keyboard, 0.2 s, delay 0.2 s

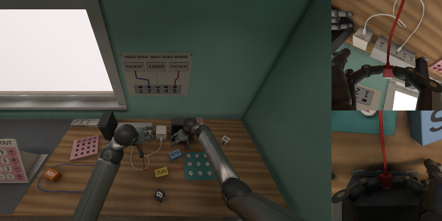R 115 765 499, -6 97 22, -99 -2 -15, 15, tips 0 -19 128, 23 78 145, 0 14 131, -23 77 145. L -141 580 393, -1 85 52, -92 19 -33, 16, tips 0 20 129, 23 -77 145, 0 -14 131, -23 -77 146. Base. Head 0 44. Camera 1554, 0 70 72, 100 0 0

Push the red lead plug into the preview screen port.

R> w1 x15 L> x15
